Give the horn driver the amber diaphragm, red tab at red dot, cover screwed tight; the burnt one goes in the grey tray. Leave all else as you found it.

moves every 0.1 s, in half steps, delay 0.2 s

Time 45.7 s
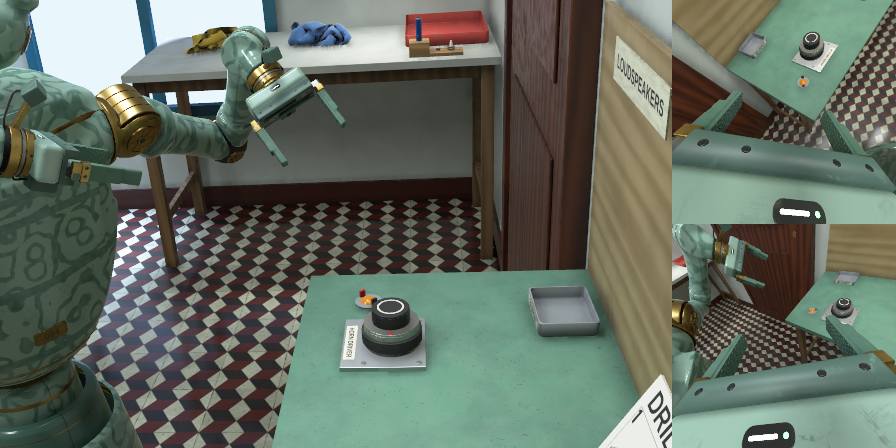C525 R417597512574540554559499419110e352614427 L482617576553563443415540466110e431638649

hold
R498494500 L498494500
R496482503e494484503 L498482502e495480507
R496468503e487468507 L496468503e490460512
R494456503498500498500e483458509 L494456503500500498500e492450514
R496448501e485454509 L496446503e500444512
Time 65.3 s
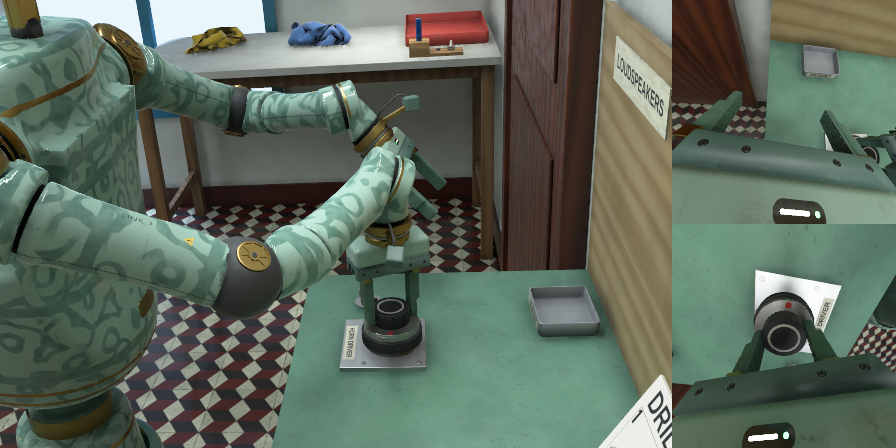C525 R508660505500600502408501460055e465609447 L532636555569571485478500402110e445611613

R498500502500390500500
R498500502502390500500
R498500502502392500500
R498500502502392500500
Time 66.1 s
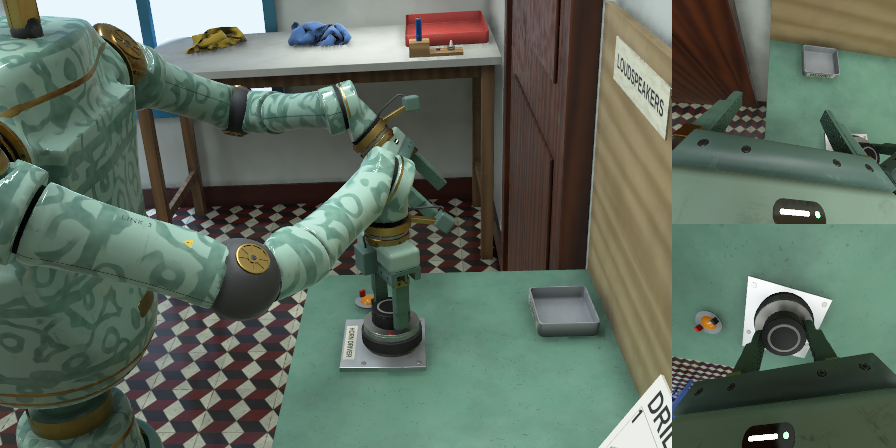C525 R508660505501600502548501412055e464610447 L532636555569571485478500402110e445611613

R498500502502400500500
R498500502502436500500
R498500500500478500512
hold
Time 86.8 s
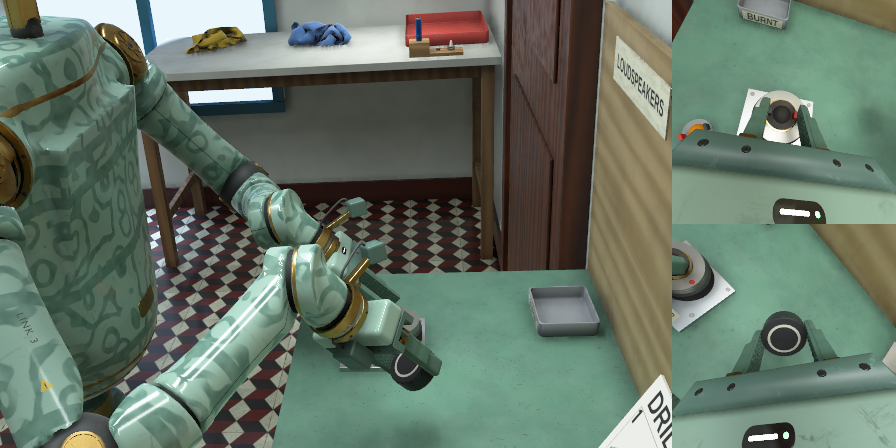C525 R514649457561574526571462441055e432624391 L511658507573568494492500400039e449635577

L572476513500510498500
L587484516500512498500
L597490518500512498500
L601496519500512498500
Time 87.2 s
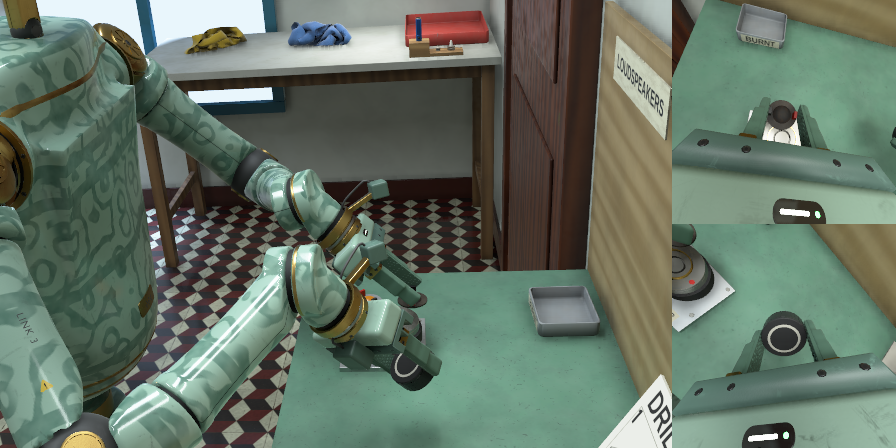C525 R514649457561574526571462441055e432624391 L521652508573568490487500401039e455629579

L603498519500514498500
L603498519500514498500
L599502518500514498500
L595506516500514498500
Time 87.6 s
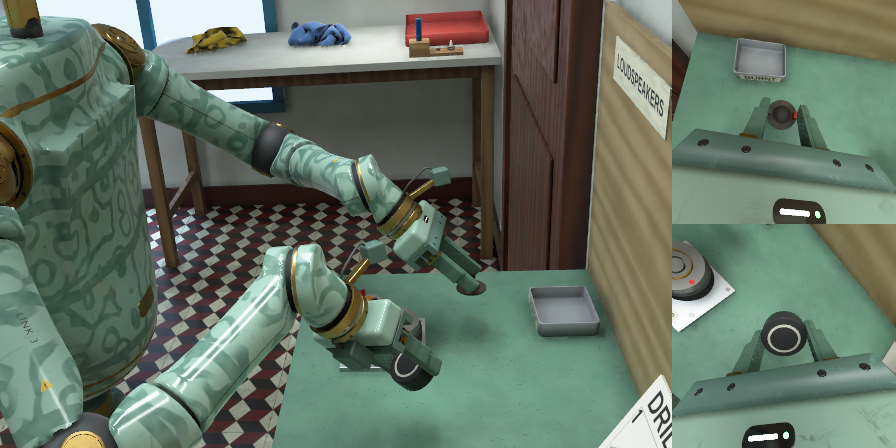C525 R514649457561574526571462441055e432624391 L544650512572567484478500403039e464619580

L582514515500512498500
L567526511498508498500
L557534511498508498500
L546538507500506498500
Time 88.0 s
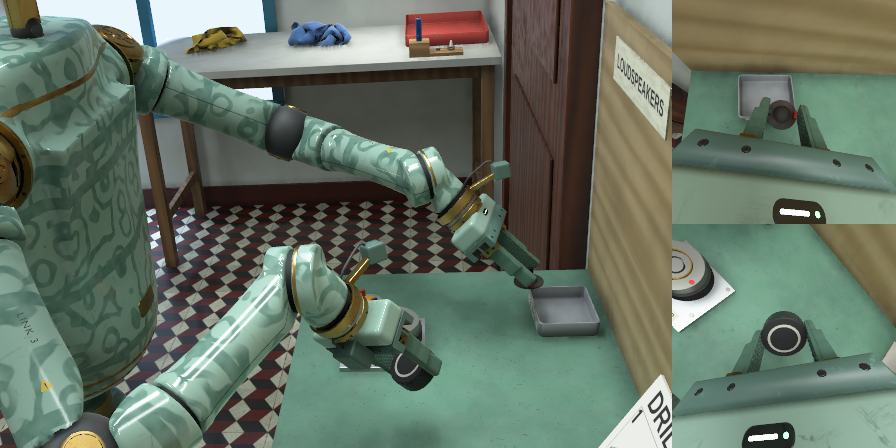C525 R514649457561574526571462441055e432624391 L565652516571566476468500405039e471611575

L534530506502504498500
L521518504
L509510502
hold
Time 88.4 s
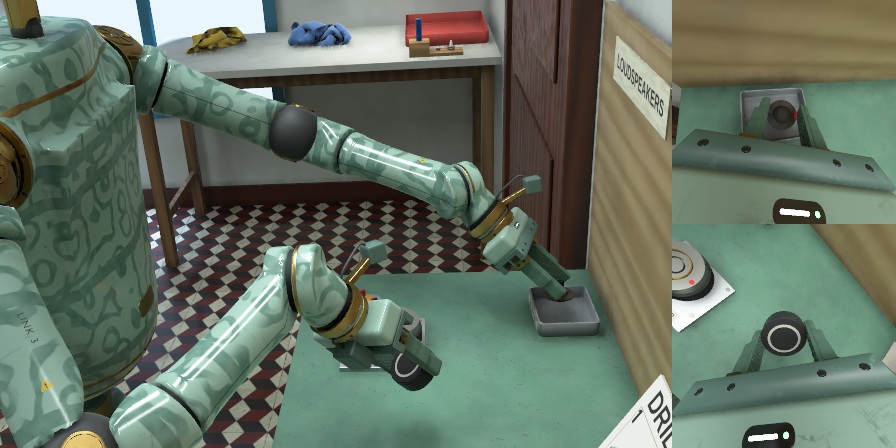C525 R514649457561574526571462441055e432624391 L576659518570565473464500407039e474608564

L500500500
hold
hold
L498504500
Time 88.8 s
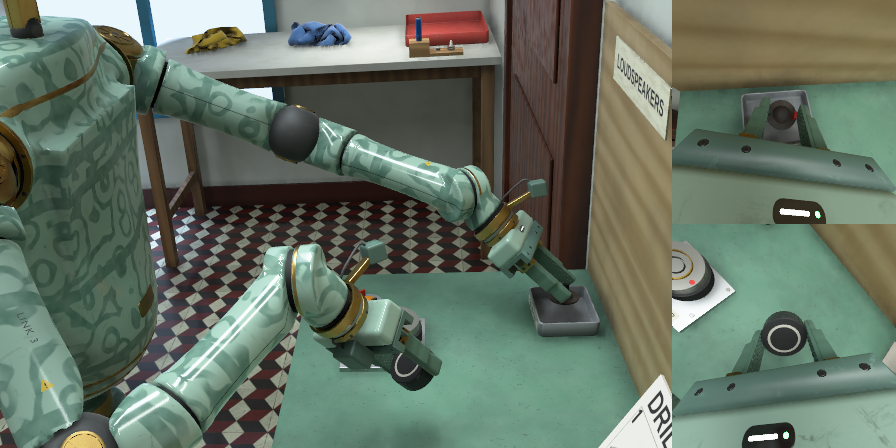C525 R514649457561574526571462441055e432624391 L577661518571565473464500407039e474607562

L498512500
L498520500
L498524502
L498522502
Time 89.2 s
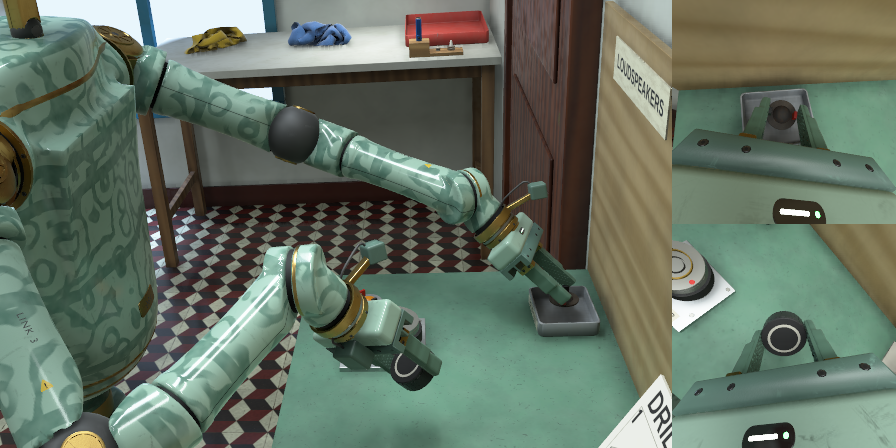C525 R514649457561574526571462441055e432624391 L577662518571565473464500407039e474607561

L498518500
L498512500
L498506500
hold
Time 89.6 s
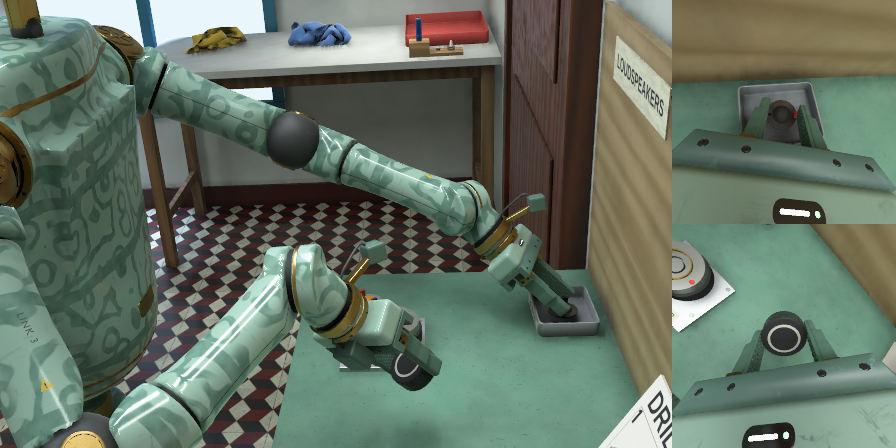C525 R514649457561574526571462441055e432624391 L577667519571565473464500407039e474609557

hold
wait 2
L500498500500502500513
hold
hold
